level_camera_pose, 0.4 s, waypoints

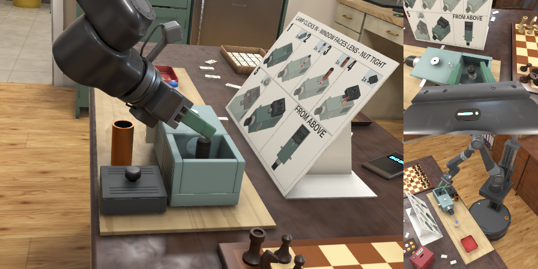R 31 301 693, 71 57 41, 50 0 -87, 44. Base. Camera 443, 5 42 91, 99 -12 0
R508575423571557541550500413044 B500500500

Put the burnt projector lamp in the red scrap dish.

R511586425571557541550500413044
